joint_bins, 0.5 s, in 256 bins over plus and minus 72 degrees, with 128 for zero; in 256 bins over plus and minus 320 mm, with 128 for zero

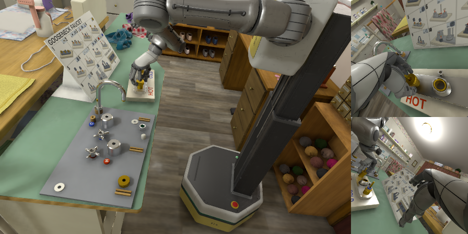R joints 59 66 -86 87 20 31 52, 698 -210 1031, 27 55 -79, 35 70 62, 104, tips 9 -10 133, 25 112 135, 6 113 135, -11 113 131. L joints 87 34 -110 114 61 -90 162, 581 112 923, 0 0 -100, -55 -83 0, 40, tips 14 -22 134, 26 -79 136, 7 -79 135, -11 -44 71. Torso joints 812. Base. Camera 266 935 1479, 11 -75 -66, -96 -25 12

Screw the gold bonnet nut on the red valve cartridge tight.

128 128 128 128 128 128 128 255 128 128 128 128 128 128 128 128 128 128 128 128 129 132 122 134 111 136 114 41 128 126 128 128 131 128 128 130 128 128 128 128 129 128 128 128
